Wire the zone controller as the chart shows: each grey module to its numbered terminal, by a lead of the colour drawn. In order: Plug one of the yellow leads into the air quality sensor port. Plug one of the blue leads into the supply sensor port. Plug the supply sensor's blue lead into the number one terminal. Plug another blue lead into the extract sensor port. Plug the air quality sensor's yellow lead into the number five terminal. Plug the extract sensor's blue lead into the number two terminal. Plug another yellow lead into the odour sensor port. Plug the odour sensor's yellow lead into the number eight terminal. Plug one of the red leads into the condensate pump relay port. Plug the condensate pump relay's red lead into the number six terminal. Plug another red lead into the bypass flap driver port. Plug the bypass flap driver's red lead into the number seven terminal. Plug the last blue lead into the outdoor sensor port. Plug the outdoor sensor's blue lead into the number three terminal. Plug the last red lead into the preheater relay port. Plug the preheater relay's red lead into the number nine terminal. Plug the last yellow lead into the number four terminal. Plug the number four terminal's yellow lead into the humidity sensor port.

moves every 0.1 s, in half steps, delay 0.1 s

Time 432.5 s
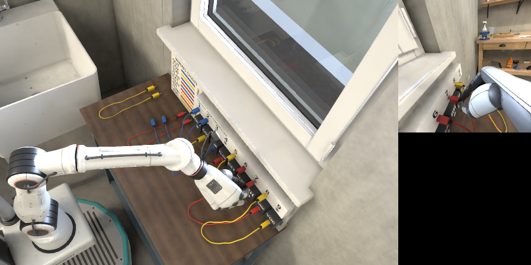C556 R554760374555576534553499415000t521554677i523577679m509562600r486557589l470556580e397715361

R513494517t502512497i502487496m500500496r500500496
R513496518m500500496r500501496l500501497
R511498517m500500496r500501496l500501497
Rt502512496i502486495m500500496r499501496l500501497
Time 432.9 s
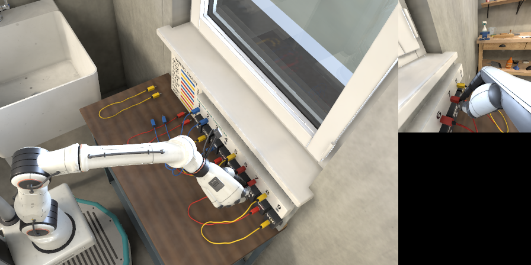C556 R556759375555577533553499415000t520555677i523578679m509562594r486558584l470558576e399715362

R501498502m500500496r499501497l500501497
R495496493
R495496493m500502498r500502498l500501499
hold
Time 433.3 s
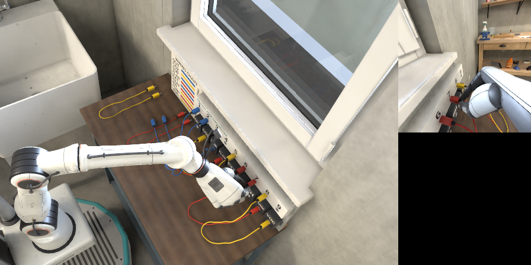C556 R555759375555576534553499415000t521555677i523577679m509563590r486559580l469559573e398715361

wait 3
Rt502511497i502488496r499501500
Rt501503498i501497498m500500503r500498503l501498505
Rt500495500i499506499m500499508r500497509l502496507
Rt500492500i499509499m500498509r500498512l501498506
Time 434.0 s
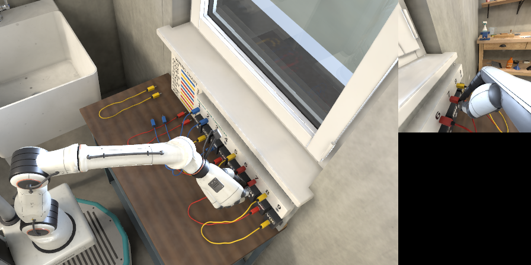C556 R555759375555576534553499415000t521554676i523578678m509564592r486559582l469558575e398715361

Rt500492500i499510500m500499506r500499508l500499503
Rt500496500i499506500m500500503r500500503l500499502
Rm500500503r500500502l500500502
Ri499500500m500500503l501500503
